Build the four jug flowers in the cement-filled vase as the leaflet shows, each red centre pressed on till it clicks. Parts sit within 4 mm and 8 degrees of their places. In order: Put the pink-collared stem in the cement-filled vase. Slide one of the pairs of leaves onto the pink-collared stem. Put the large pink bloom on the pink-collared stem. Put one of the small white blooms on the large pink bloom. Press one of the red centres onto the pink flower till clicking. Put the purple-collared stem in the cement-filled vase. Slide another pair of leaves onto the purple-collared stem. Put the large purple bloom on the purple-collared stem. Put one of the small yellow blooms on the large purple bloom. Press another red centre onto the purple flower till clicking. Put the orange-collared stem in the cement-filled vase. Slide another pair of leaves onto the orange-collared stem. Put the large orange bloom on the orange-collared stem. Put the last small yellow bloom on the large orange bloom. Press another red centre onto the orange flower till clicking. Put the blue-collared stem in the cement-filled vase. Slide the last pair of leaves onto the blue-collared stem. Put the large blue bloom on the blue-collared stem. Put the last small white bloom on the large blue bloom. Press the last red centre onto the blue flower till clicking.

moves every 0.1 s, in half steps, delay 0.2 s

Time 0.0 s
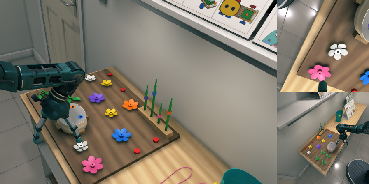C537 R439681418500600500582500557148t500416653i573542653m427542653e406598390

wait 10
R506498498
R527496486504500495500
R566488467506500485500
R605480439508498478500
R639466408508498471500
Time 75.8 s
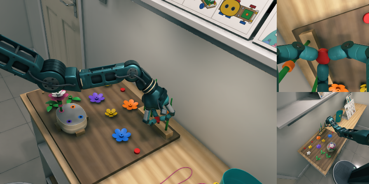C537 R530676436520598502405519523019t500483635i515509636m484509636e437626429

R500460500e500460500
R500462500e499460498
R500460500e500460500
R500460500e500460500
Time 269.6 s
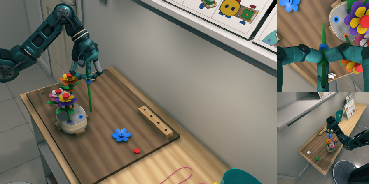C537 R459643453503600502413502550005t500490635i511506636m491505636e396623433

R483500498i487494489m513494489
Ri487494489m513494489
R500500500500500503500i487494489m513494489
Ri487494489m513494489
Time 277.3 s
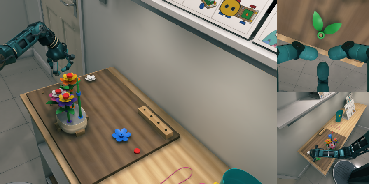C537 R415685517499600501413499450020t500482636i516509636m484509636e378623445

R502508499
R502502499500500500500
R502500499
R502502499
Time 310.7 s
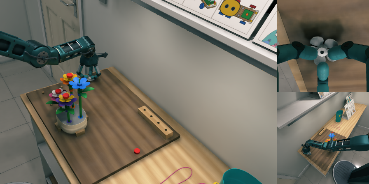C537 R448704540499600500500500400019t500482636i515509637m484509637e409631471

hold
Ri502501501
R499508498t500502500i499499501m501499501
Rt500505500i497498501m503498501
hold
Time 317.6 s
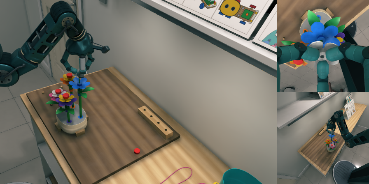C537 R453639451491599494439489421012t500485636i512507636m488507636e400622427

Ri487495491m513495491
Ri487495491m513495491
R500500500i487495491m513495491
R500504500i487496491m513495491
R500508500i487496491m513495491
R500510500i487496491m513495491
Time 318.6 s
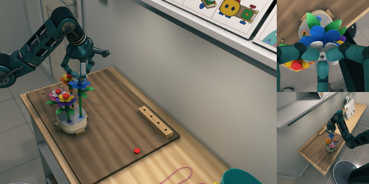C537 R453642451491599493440489421012t500485636i512507636m488507636e397623426

R498510501i487496491m513495491
R500508500i487496491m513495491
R500508500502500499500i487496491m513496490
R499510498i487496491m513496490
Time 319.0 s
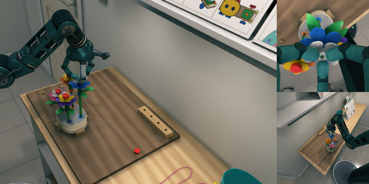C537 R453645451491599493440489421012t500485636i512507636m488507636e396624426

R499510498i487496491m513496491
Ri487496491m513496491
Ri487496491m513496491
Ri487496491m513496490
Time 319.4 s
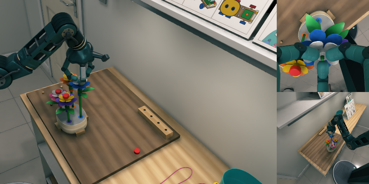C537 R453647451491599494440490421012t500485636i512507636m488507636e395624426

Ri487496491m513496490
Rt500507496i490497494m510497494
R500500500t500502499i496499498m504499498
R500498500t500499500i501500500m499500500
R501496502t500498500i501501500m499501500
R501492502t500497500i502501500m498501500
R500484500i503502500m497502500
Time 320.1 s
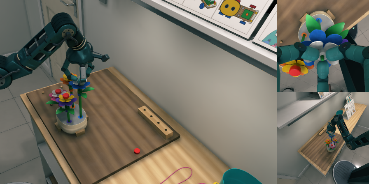C537 R453647451491599494440490421013t500485636i512507636m488507636e395624426

R500474500
R502472499
R502476499
R500486500
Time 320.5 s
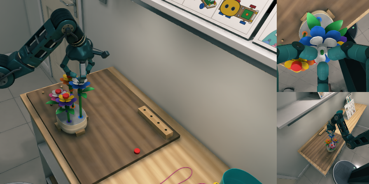C537 R453643451491599494440490421019t500482636i515509636m485509636e397623426

hold
hold
hold
R512488493t500495500i504502500m496502500
R529480485
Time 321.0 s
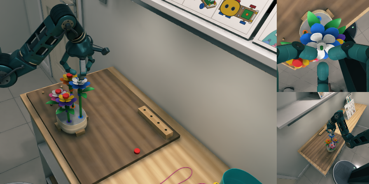C537 R453640451491599494440490421019t500482636i515509636m485509636e399623427

R555500471500508497500
R576528458501516494500m498501500
R582542453500524490500
R581546454502530486500
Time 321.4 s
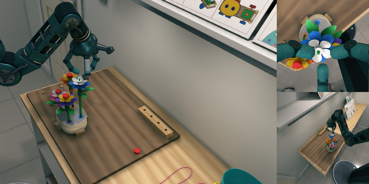C537 R460638448492600494438491422028t500477636i519511636m481511636e403621426

R578548454502534486500
R576550455502534486500
R579550455504534485500
R579550455505534484500
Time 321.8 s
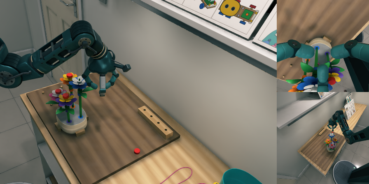C537 R477648438498600497423496437029t500477636i519511636m480511636e406620422

R581550454505534484500
R579550455504532485500
R576556458503528488500
R565560463503520490500
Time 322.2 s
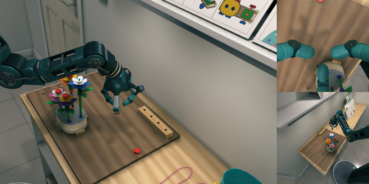C537 R494659429507600499410506458029t500477636i519511636m480511636e410618420

R544554475502510493500
R523544488
R508526497500502497500
hold
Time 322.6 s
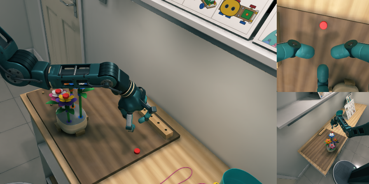C537 R508671421512599500405512472029t500477636i519511636m480511636e418613417

hold
hold
hold
R500510500e500510500
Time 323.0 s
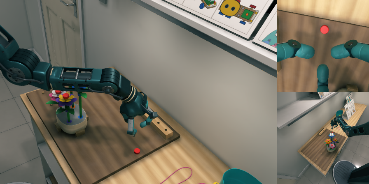C537 R509674420513599500405513473029t500477636i519511636m480511636e419612417

R500526500e500526500
R500542500e500538500
R500550500e500542500
R500550500e500542500
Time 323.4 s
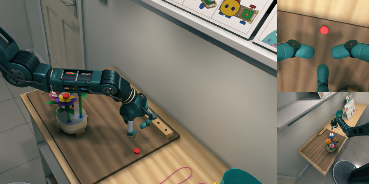C537 R509677420513599500405513473029t500477636i519511636m480511636e419615417

R500546500e500542500
R500542500e500542500
R500532500e500542500
R500516500e497532500
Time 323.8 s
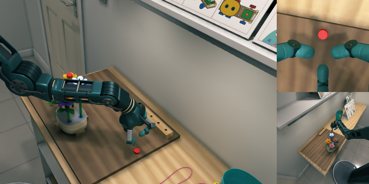C537 R509687420513599500405513473029t500477636i519511636m480511636e419624417

hold
hold
hold
hold
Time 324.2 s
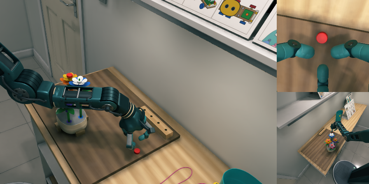C537 R509692420513599500405513473029t500477636i519511636m480511636e419630417

R506520498
R510540497499500498500
R513552498
R512556499
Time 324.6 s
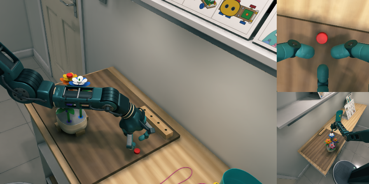C537 R509692420514599500405513473029t500477636i519511636m480511636e420629417

R508546501
R504532499
R502514499
R500504500
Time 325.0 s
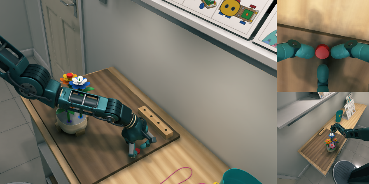C537 R512704420514599500405513473029t500477636i519511636m480511636e426624417

hold
hold
Rt500504500i498499500m502499500
Rt500506500i496498500m504498500
Rm504498500
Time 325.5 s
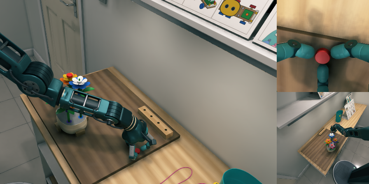C537 R512706420514599500405514473029t500477636i519511636m480511636e428623417

Rt500504500i496498500m504498500
Rt500499500i499500500m501500500
Rt500504496i492495494m508495494
Rt500510492i485491488m515491488
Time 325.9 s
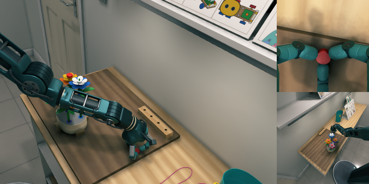C537 R512706420514599500405514473021t500482637i516509637m483510637e428623417

Rt500515489i481489483m519489483
R500498500t500514491i481489484m519489484
R497486500
R496472501
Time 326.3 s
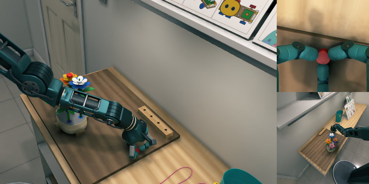C537 R512706420514599500405514473019t500483635i515509636m484509636e428623417

R494466499500502500500
R494468499
R496480501
hold
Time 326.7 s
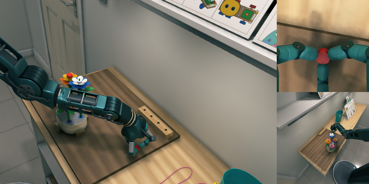C537 R511701420514599500405514473019t500483636i515509636m484509636e423626417

hold
hold
R502498499
R500490500e502488499
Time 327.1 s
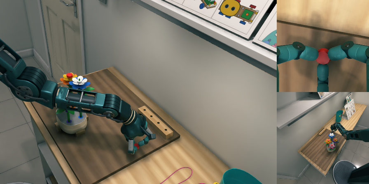C537 R511699420514599500405513473019t500483636i515509636m484509636e422628417

R500474500e502474499
R500458500e500462500
R500450500e497460500
R497450500e497460500
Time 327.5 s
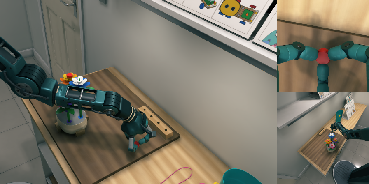C537 R511695420514599500405514473019t500483636i515509636m484509636e422625417

R497454500e499458498
R500458500e502454499
R500468500e504452499
R500484500e504468499
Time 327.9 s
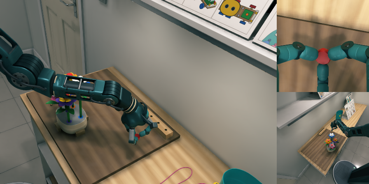C537 R511685420514599500405514473019t500483636i515509636m484509636e421616417

Re503490500
hold
hold
hold
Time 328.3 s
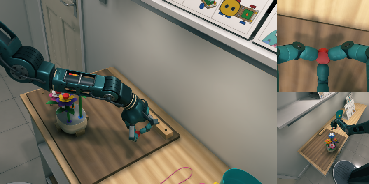C537 R511681420514599500405513473019t500483636i515509636m484509636e422609417

R498480501
R495458504
R484436509500498500500
R469422516501496502500
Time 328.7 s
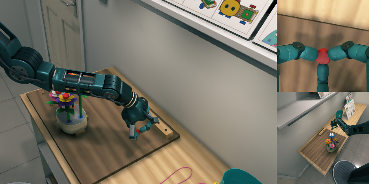C537 R511678420514599500405514473019t500483636i515509636m484509636e421610417

R449424526501488502500
R437432535501480502500
R426442541500476503500
R421450545500472503500
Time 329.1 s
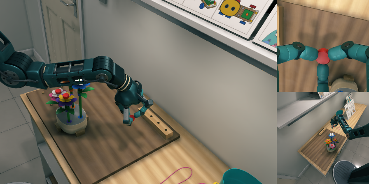C537 R503663424514599501406514468019t500483636i515509636m484509636e414616418

R419456546501470502500
R418456544501470502500
R418456544502470503500
R418454547502470503500
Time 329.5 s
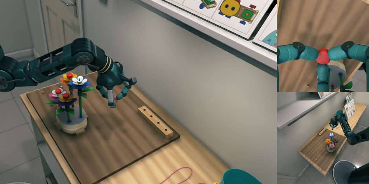C537 R486652434514599504415514450019t500483636i515509636m484509636e403621420

R418454547501470502500
R418456544501472502500
R424460542501476502500
R430462540501482502500
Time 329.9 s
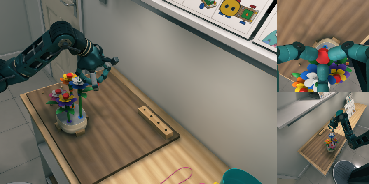C537 R468642443513599508428514433019t500483636i515509636m484509636e395624421

R446470531501490502500
R464480519
R483492510
hold
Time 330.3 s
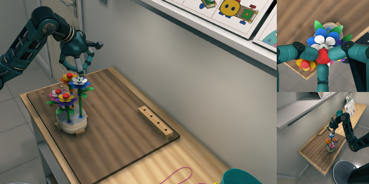C537 R455634451512599509435515425019t500483636i515509636m484509636e390626422

hold
R503500500501498502500
hold
R500498500
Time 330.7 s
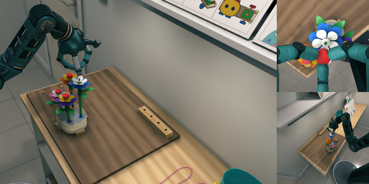C537 R453634451511599510435515425019t500483636i515509636m484509636e389626423

R498502501
R500516500502500499500
R503532498503502498500
R503536498
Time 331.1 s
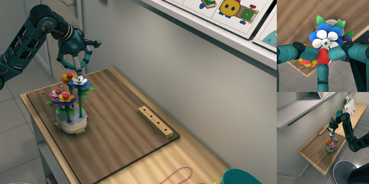C537 R453634452511599510436515425019t500483636i515509636m484509636e390626423

R500530500
R500518500500500497500
hold
hold
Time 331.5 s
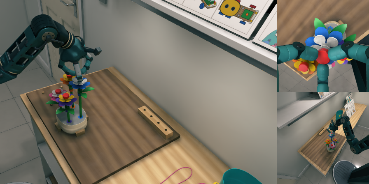C537 R454641451512599511435516426019t500483636i515509636m484509636e384627421

Rt500514490i482489485m519488484
R500500500
R501504502
R501508502501500502500
R500510500
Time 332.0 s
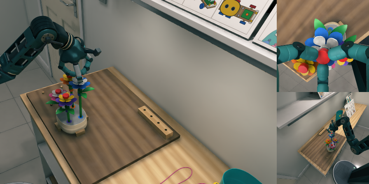C537 R454642451513598512435517426019t500483636i515509636m484509636e383627421

R499510498
R499512498
R500510500
R500506500
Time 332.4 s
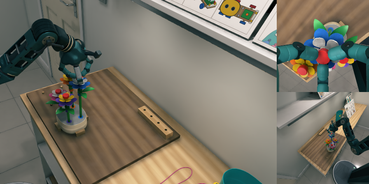C537 R454644451512599512435517426019t500483636i515509636m484509636e382627421

R500500500
hold
hold
hold
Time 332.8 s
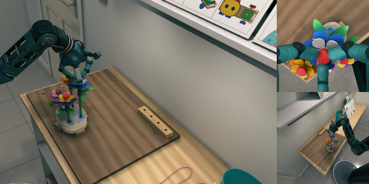C537 R454644451512599512435517426019t500483636i515509636m484509636e382627421

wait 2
R500504500
R500510500
R498512501
R497514500
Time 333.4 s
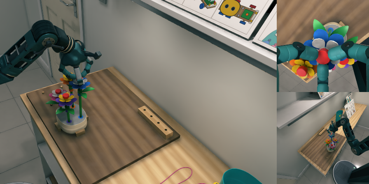C537 R454644451513598512435517426019t500483636i515509636m484509636e382627421

R500516500
R500516500
hold
hold
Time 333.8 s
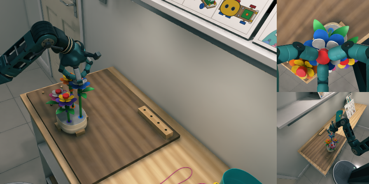C537 R454645451513598513435518426019t500483635i515509635m484509636e381627421

R500508500
R500502500
R500500500
hold
hold
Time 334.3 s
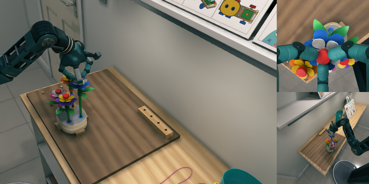C537 R454645451512598512435518426019t500483636i515509636m484509636e381627421

R487496502497498492500
R474490505494498485500
R476492505495498486500
R488498504498500491500
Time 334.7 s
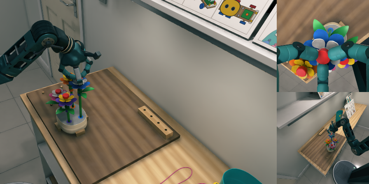C537 R453645452514598511436518425019t500483636i515509636m484509636e380628421

R497506502
R503508500
R510506497
R514502495
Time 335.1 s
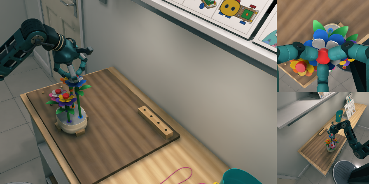C537 R450644452521597509438521425019t500483636i515509636m484509636e374628420

Ri482488485m519488484
R502500499i482488484m519488484
Ri482488484m519488484
Ri482488484m519488484
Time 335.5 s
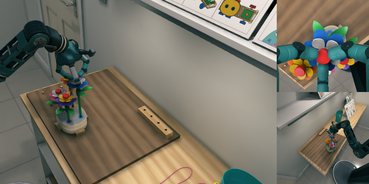C537 R452645452521597510438521425019t500483636i515509636m484509636e375628420

Rt500511493i486491489m515490489
Rt500504498i495497497m505496497
Rt500499500i501500500m499500500
Rt500498500
Rt500497500i502501500m498501500
Rt500497500i502501500m498501500
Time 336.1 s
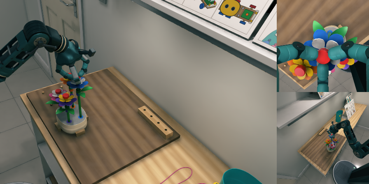C537 R452645452521597510438521425020t500483636i516509637m484509636e375628420

Rt500497500i503502500m497502500
Rt500497500
Rm499501500
hold
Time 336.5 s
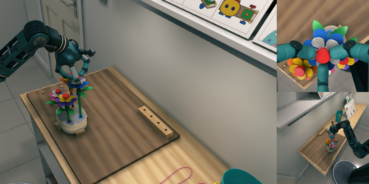C537 R452645452521597509438521425026t500479636i518511637m481511636e375628420

R500498500
R500490500
R500482500
R500478500
R500480500
